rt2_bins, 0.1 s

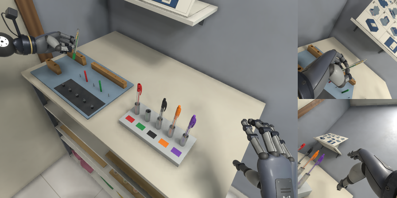R 542 -253 181, 67 60 -43, 32 29 90, 96, tips 15 -12 123, 21 106 124, 4 106 125, -13 107 122, -28 104 102. L 539 370 184, 58 -76 -30, -78 -62 8, 0, tips 17 -36 106, 19 -53 108, 7 -44 64, -10 -42 58, -22 -41 52. Base. Camera 214 -182 553, 58 38 -72, 61 -79 8

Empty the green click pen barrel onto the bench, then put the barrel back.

0 128 128 128 128 128 128 0 128 128 128 128 128 128 128 128 128 128 128 128 128 128 128 118 142 127 125 127 140 255 128 128 128 128 128 128 128 128 128 128 128 128 128 128 128 128 128 128
